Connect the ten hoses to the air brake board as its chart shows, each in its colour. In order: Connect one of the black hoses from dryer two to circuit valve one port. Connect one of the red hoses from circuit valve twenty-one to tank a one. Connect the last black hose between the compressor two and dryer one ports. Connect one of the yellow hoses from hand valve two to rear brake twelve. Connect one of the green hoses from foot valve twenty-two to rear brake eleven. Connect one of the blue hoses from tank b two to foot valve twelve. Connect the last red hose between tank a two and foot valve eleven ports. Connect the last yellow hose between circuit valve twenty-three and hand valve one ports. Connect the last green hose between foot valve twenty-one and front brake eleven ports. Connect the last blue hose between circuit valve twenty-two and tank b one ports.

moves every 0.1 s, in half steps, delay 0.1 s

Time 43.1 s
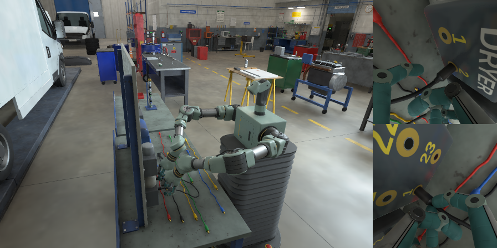C525 R462718524452586486583550526015t500528603i509499633m492499633e503640597 L470715499444581514422454458046t500472602i529485643m471485644e555637452

Li491505502m510505502
Li491505501m509505501
hold
Li496501500m503501500
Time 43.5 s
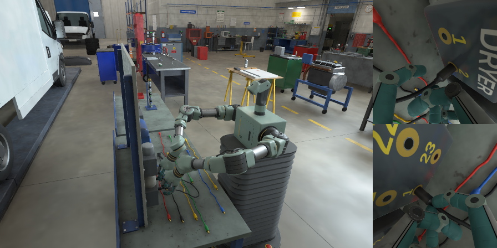C525 R462718524452586486583550526015t500528603i509499633m492499633e503640597 L470715499444581514422454458034t500472602i521489646m479489646e555637452

Li498500501
hold
hold
hold
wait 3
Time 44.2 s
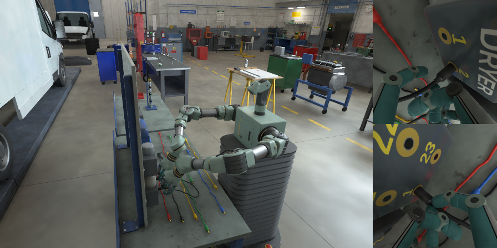C525 R462718524452586486583550526015t500528603i509499633m492499633e503640597 L470715499444581514422454458031t500472602i518489647m481489646e555637452

Ri517510505m484509505
Ri522516511m478516511
R506498502i522519511m477518511
Ri509509508m490510508 L504498501
Ri495500504m504500504
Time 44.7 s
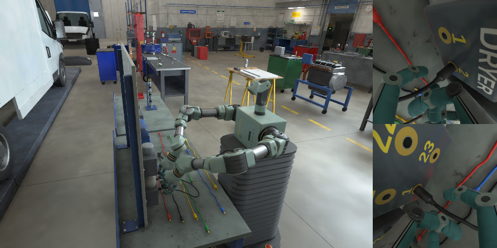C525 R463718524452587486583550526042t500528603i527512643m474512643e503640597 L470714499444581514422453458031t500472602i518489647m481489646e555637452

Ri490495502m509496502
Ri491495501m509495501
Ri494497500m506497500 L503496503
hold
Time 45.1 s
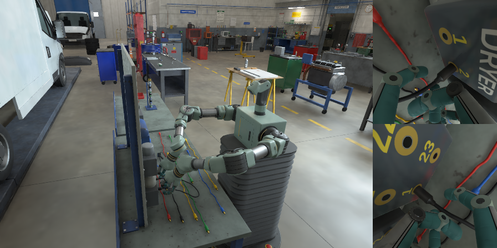C525 R463718524452587486583550526036t500528603i522512647m478512647e503640597 L470715499444581514422454458031t500472602i518489647m481489646e555637452

hold
Ri499500500m501500500
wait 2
R509486505 L509486498
R517472507 L520474498
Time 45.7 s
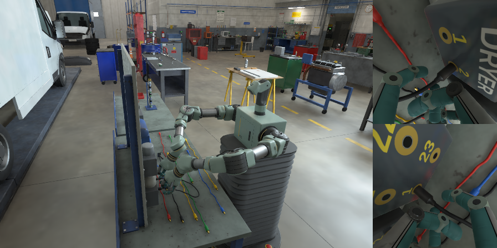C525 R463718524452586486583550526031t500528603i519510647m482510647e503640597 L470715499444581514422454458031t500472602i518489647m481489646e555637452

R534450512 L539452495e522464482
R549434517 L556440496
R553434518 L561438498
R549446517 L556450500
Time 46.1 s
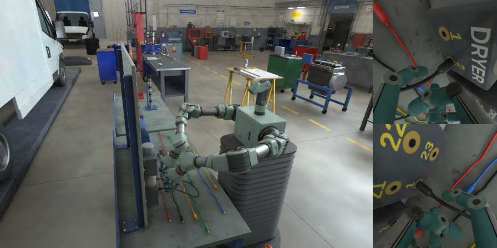C525 R467713525452586486583550526031t500529603i518510647m482510647e503635599 L474709498443581514422453458031t500472602i518489647m481489646e559633449

R533468510 L537468503
hold
R505494504 L506494502
hold
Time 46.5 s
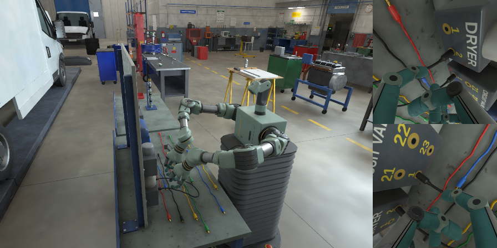C525 R473706527452586486582550526031t500528603i518510647m482510647e504630601 L482703498443581514422453458031t500472602i518489647m481489646e564628446

hold
hold
hold
R500502521498506499500t500489511i512507498m488507498 L508496494498494499500t500510512i512493498m489493499
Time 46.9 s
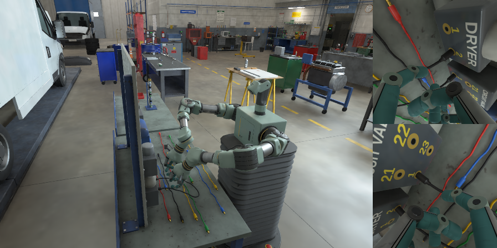C525 R473706527452586486583550526031t500528603i518510647m482510647e504629602 L482703497444581514422453458031t500472602i518489647m481489646e564628446

R497510545499514498500t500463527i509506486m491506486 L515498486496484499500t500537527i509495486m491495486
R488522586500528494500t500455527 L522502469493468496500t500545527
R480532621500542492500t500466516i501501490m499501490 L524508455489452495500t500534516i501499490m499499490e493486510
R469538650501556490500i495497497m505497497 L525518445486440490500i495503497m505503497e478488525
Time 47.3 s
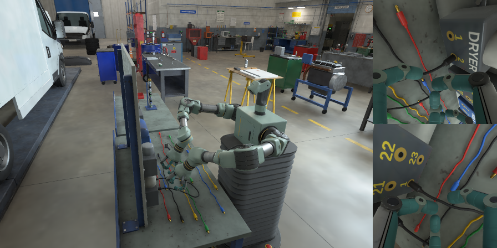C525 R472708535452587490585549518031t500490630i526515634m474515634e503630605 L484703494444582507426454451030t500510630i526485634m474485634e564627445

R461540664500564487500t500491501i495497499m505497499 L524528442487430488500t500511501i495503499e466492536
R453540670500568487500i496497500m504497500 L525538447488426486500t500506500i495503500e458502542
R450540671498570487500t500501500i496497500m504497500 L525546453488424486500t500499500i496503500m504502500e449510551
R450538671498570487500t500503500i496497500m504497500 L527550460488424484500i496502500m504502500
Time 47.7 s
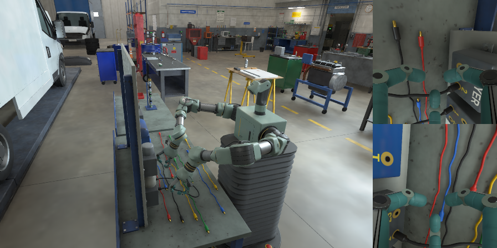C525 R465715561457590505589543487032t500477632i521512632m479512633e502633620 L487708484452586481446454430031t500523632i520488633m479488632e561626449

R452538671495570488500t500502499i497498498m503498498e511526589 L527554466490426484500t500493497i492505495m508505495
R454538672495568488500t500508495i488494492m512493492e514530586 L527556475493426483500t500499500i498501500m502501500
R456540673495568490500t500502499i496498498m504498498 L522560482494426484500t500496497i492505495m508504496
R456540673493570489500t500506497i491495495m510495495 L509562490497426482500t500503501i502499502m498499502
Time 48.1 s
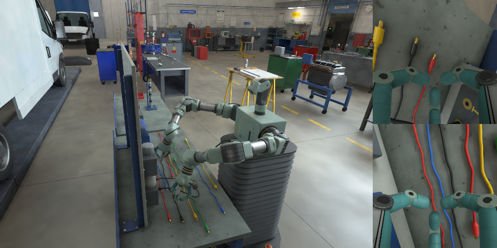C525 R457722589469593517580536453015t500484630i513508628m487507628e504638636 L492717478472588461475454415019t500518631i515491631m485491631e553629457

R453540670492570491500t500496503i505503505m495503505 L494562498499428483500t500502501
R441536653492566491500 L470556510501434484500t500502502m496498503
R431530632492560493500m493504504 L451548518502442486500
R432520594493546496500 L441534524503456490500
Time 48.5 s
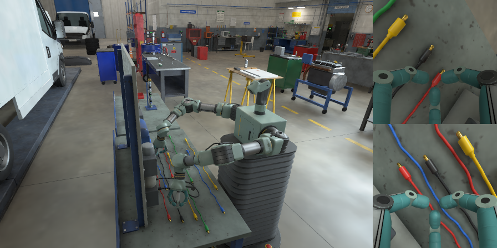C525 R449729616482596523558529424020t500481632i515509632m485509632e507644648 L491728478498589454505454411022t500519632i516491632m484491632e544638468

R440512559497532497500 L445520523502470494500
R462504528498516499500 L464508516501484498500
L483500507500492500500
hold
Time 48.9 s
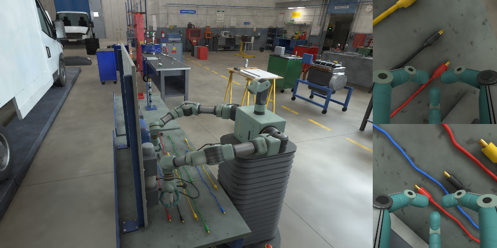C525 R440731626488597523544526414023t500480633i517510633m483510632e506649645 L483732482510589456518455413022t500519632i516491632m483490633e537648483

R501496498
L501496498
hold
hold
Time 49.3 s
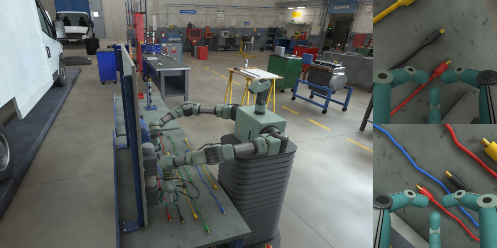C525 R439731626488597523544526414023t500480633i517510633m483510632e506650644 L482732482510589456519455413022t500519632i516491632m483490633e537649484

hold
hold
R505494497
hold
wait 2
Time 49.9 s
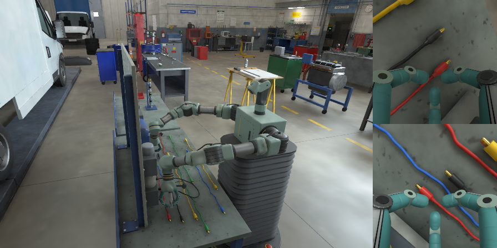C525 R439731626488597523544526414023t500480633i517510633m483510632e506650644 L482732482509589456519455413022t500519632i516491632m483490633e537649484

Lt500499504
Lt500482505
Lt500476496
Lt500470482
Lt500470471
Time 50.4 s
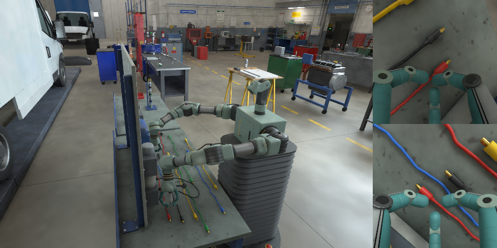C525 R439731626488597523544526414023t500480633i517510633m483510632e506650644 L482732482509589456519455413010t500499633i516491632m483490633e537649484

Lt500477473
hold
hold
Lt500499498
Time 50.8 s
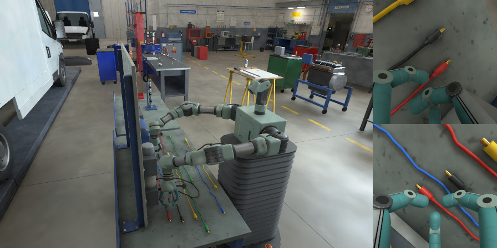C525 R439731626488597523544526414023t500480633i517510633m483510632e506650644 L482732482509589456519455413028t500472603i516491632m483490633e537649484

hold
hold
Rt500513506
Rt500521501
Rt500528489
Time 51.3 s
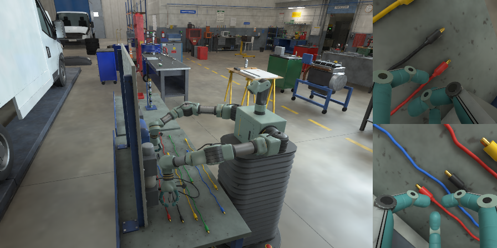C525 R439731626488597523544526414019t500487637i517510633m483510632e506650644 L482732482509589456519455413028t500472602i516491632m483490633e537649484

Rt500531473
Rt500527470
hold
hold
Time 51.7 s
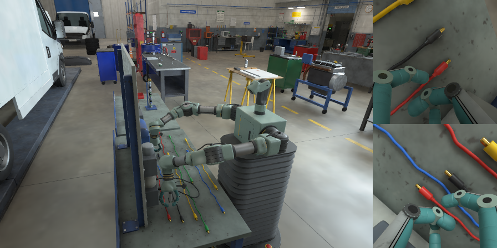C525 R439731626488597523544526414027t500525608i517510633m483510632e506650644 L482732482509589456519455413028t500472602i516491632m483490633e537649484

hold
hold
R496504499 L498504493
R490514499 L495512488
R477530499 L489526482
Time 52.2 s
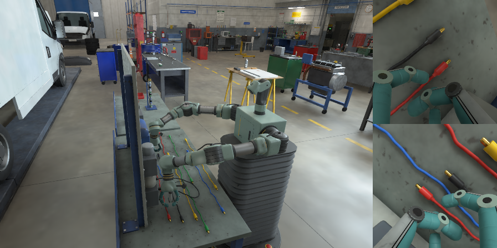C525 R439731626488597523544526414029t500528602i517510633m483510632e506650644 L482732482509589456519455413028t500472602i516491632m483490633e537649484

R470542501502502499500 L486536477
R473546500 L486542477
R479544500 L489544482499500498500
R490534499 L496540486
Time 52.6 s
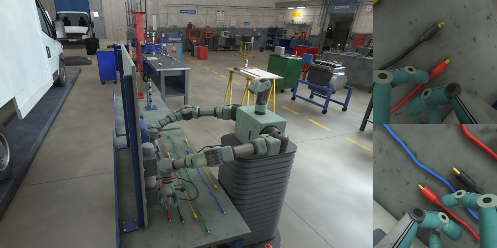C525 R435737626489597523544526414029t500528602i517510633m483510632e504656636 L480736480508590457519456412028t500472602i516491632m483490633e537654486

R496524499 L502534488
L504520493
hold
hold
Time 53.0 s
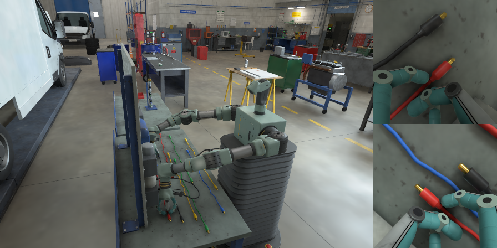C525 R433743626489596524544526414029t500528602i517510633m483510632e504661632 L478742478509590457518456412028t500472602i516491632m483490633e536659489

hold
hold
hold
hold
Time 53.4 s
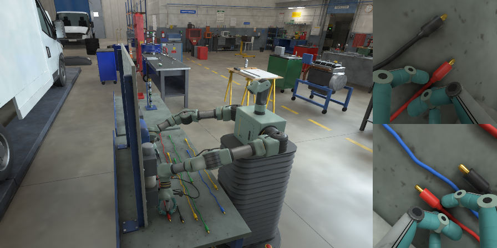C525 R433743626489596524543526414029t500528602i517510633m483510632e504661632 L479742478510589456518455413028t500472602i516491632m483490633e536660490

hold
R507496498 L506496495
hold
hold
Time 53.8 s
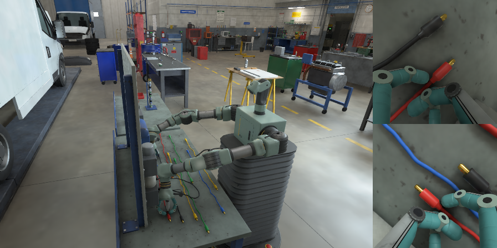C525 R433743626489596524544526414029t500528602i517510633m483510632e504661632 L479742478510589456518455413028t500472602i516491632m483490633e536660490

hold
hold
Ri488493502m512493502
Ri485491495m515491496
Ri484491492m516491493
